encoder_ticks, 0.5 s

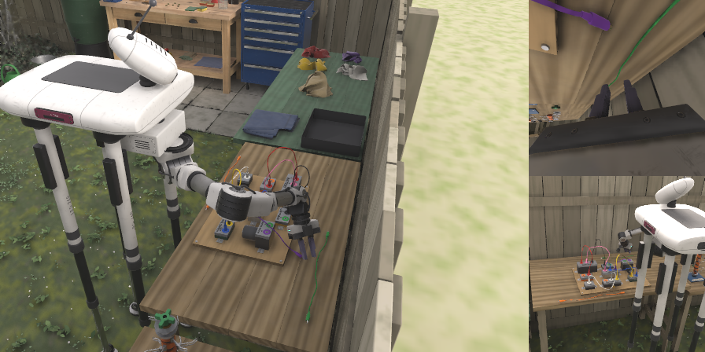R joints 40 102 -113 115 61 -86 130, 750 -2 875, 38 -45 -81, 76 65 0, 26. Torso joints 668. Base. Camera 868 -1113 1984, -21 79 -57, 96 29 4
2502,3206,768,3359,2748,1065,3525,26,668,0,0,2048

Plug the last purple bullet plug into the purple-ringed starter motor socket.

2492,3206,786,3388,2761,1047,3537,26,667,0,0,2048
